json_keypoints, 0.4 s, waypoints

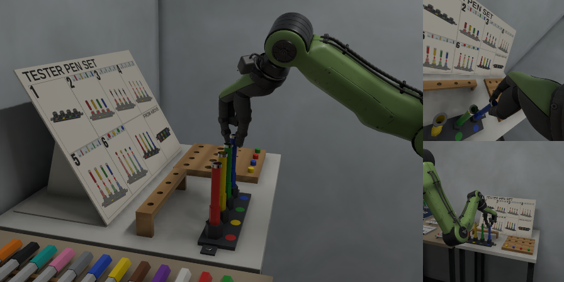R 460 -312 983, 3 -1 -100, 80 -61 3, 1, tips 11 36 125, 19 58 125, 6 44 71, -10 41 64. Camera 269 366 1208, 31 -90 -31, -94 -34 3
{"arm": {"points": [457.3, -311.1, 1102.9, 452.2, -305.9, 982.6, 468.6, -318.5, 983.2], "thumb": [10.9, 35.6, 124.7], "index": [18.9, 58.5, 125.3], "middle": [6.1, 44.1, 71.5], "ring": [-9.8, 40.7, 64.2]}}

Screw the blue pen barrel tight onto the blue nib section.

{"arm": {"points": [457.2, -311.3, 1103.1, 451.4, -305.5, 982.9, 469.0, -318.9, 983.4], "thumb": [16.3, 33.2, 124.9], "index": [15.3, 60.9, 125.8], "middle": [6.1, 44.0, 71.0], "ring": [-9.8, 40.7, 63.4]}}
